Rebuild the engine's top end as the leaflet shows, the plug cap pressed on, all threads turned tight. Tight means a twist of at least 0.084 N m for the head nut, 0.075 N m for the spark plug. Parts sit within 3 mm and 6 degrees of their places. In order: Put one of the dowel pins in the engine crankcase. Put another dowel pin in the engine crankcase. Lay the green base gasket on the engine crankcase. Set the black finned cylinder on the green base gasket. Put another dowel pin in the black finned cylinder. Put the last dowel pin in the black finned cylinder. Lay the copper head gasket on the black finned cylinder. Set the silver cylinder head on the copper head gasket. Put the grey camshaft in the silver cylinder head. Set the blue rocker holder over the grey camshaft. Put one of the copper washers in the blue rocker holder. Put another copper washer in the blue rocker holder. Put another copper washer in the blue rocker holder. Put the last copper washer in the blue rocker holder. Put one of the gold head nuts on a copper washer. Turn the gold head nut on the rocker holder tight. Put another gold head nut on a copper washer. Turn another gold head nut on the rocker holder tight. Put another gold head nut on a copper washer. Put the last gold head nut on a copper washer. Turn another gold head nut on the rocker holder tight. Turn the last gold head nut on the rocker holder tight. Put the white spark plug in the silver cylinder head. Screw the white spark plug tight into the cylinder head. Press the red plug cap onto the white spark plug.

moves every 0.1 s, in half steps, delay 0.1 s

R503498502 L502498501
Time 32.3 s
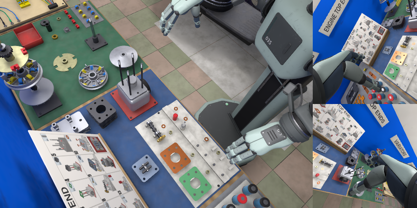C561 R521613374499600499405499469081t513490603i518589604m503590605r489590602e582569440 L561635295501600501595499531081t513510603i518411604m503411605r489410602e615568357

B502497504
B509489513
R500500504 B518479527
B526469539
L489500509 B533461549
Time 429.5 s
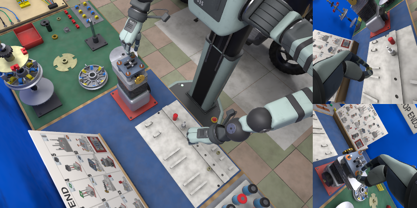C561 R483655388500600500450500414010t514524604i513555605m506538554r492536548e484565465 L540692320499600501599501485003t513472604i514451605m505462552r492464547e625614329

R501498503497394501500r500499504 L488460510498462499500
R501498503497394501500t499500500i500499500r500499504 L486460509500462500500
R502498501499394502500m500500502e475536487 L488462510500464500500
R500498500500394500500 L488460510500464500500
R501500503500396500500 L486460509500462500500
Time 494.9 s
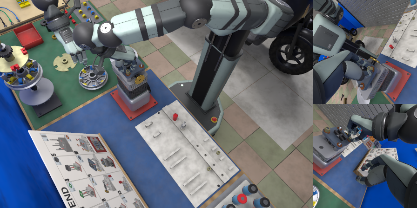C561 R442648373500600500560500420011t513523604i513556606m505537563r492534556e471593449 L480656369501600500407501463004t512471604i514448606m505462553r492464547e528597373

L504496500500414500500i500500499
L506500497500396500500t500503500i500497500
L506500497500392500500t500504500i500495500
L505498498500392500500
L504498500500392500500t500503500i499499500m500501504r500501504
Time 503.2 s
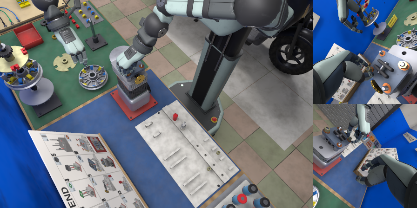C561 R442648372500600500560500420011t513523604i513556606m505537563r492534556e471593448 L481658368500600500589500545011t512477604i512444605m505463562r492466556e555576352

Lt500496500i500505500
hold
Lt500496500i501505500
Lt500498500i500504500
Lt500497499i500504499
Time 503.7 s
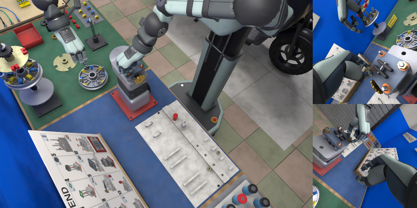C561 R442648373500600500560500420011t513523604i513556606m505537563r492534556e471593448 L481658369501600500589499545006t513474604i513448605m505463562r492466556e555576352

Lt501493498i501507497m500500498r500500498
Lt501490497i502510496m500500497
Lr500500497
Lt501490497i502509497m500500497
Li501509497r500500498
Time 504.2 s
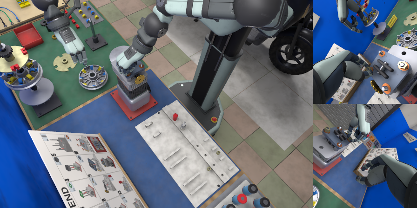C561 R442648373500600500560500420011t513523604i513556606m505537563r492534556e471593448 L481658368501600500589499545003t513472604i514450605m505463560r492466553e555576352

Lm500500497r500500498
L502498501500502500500r500500498
L502498501500512500500
L502498501500528500500m500500498r500500498
L504498502500560500500e537526450
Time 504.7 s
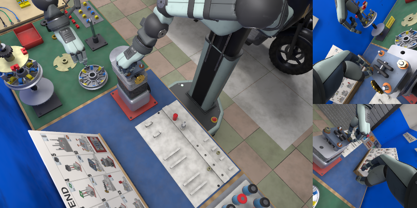C561 R442648373500600500560500420011t513523604i513556606m505537563r492534556e471593448 L481658369501600500592499539003t513472604i513450605m505463556r492466550e556576351

L503498499500588500500
L503500499502602501500m500500498r500499498
L503500499500604500500
L502500501500606500500
L502500501500606500500
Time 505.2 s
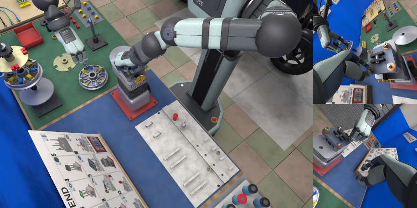C561 R442648372500600500560500420011t513523604i513556606m505537563r492534556e471593449 L481658369501600500591499458003t514472604i513450605m505463554r492465548e565583339

L502500501500606500500t500491497i502510497m500499499r500499499
L502500501500604500500
L502500501500604500500
L504500502500606500500
L507500504498606499500
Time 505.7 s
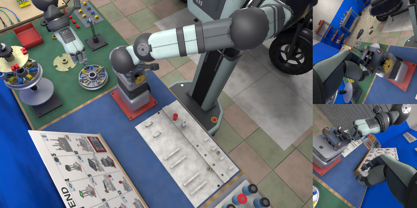C561 R442648372500600500560500420011t513523604i513556606m505537563r492534556e471593449 L480657368500600501516501401002t514470603i513450605m505462553r492464547e552586346

L511502506498606499500t500495498r500499500
L513502505498606499500
L513500500498606499500t500495499
L510500498498604499500
L506500497498596499500t503494498
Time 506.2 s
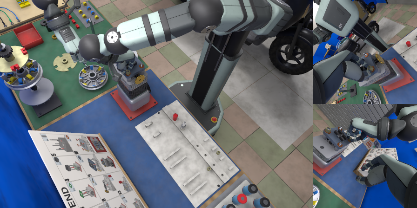C561 R442648373500600500560499420011t513523604i513556606m505537563r492534556e471592449 L480657369500600501426501432001t510470603i514451605m505462553r492463547e533593365

L506500497498562499500t504494498i501510496
hold
hold
hold
L505498496t503496499i501508497
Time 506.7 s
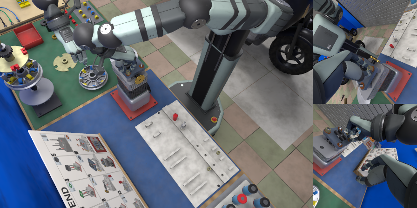C561 R442648373500600500560500420011t513523604i513556606m505537563r492534556e471593448 L480658369501600501407501464000t511469603i513451605m505462553r492463547e528597373

L505496496t501499500i500503499
L505492494t500501500i500499500
L505488496497490501500
L505490498497454501500t500501500
L504496500500414500500i500501499
L505498498500394500500t500503500i500499499
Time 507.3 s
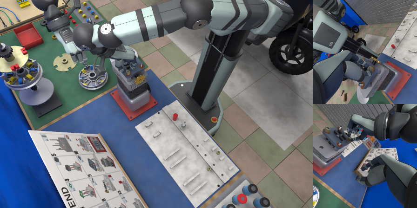C561 R442648373500600500560500420011t513523604i513556606m505537563r492534556e471593448 L480656369501600500412500452003t511471603i513448605m505462553r492463547e530596371

L505498498500390500500t500502500i500498500
L504498500500392500500
L504498502500392500500
L504498502499392502500
L504498502499392502500t501502500i500499500m500500502r500501503e581492431
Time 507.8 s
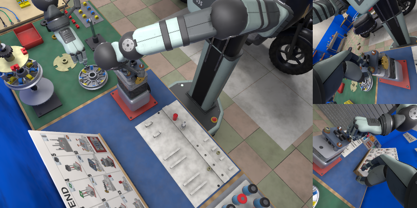C561 R442648373500600500560500420011t513523604i513556606m505537563r492534556e471592449 L481656368501600500494500400006t511473603i513447605m505462553r492463547e545586352

L502498501499392502500
L500500500500392500500
L499500502500392500500t500501501i499498501m500500502r500501502
L501498503499392502500t501502501m500502504r500501504
L501496503499392502500m500501503r500501504
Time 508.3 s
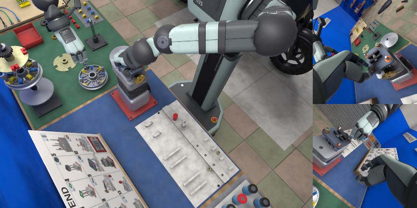C561 R442648372500600500560500420011t513523604i513556606m505537563r492534556e471593449 L481656368502600500581499441008t511475603i513445605m505462555r492465550e564583340

L501498503499392502500m500500502r500501504e476474533
L498498504500392500500m500500502
L498500504499400502500t500501500m500500502
L498506504499436502500r500500501
L499512502m500500502
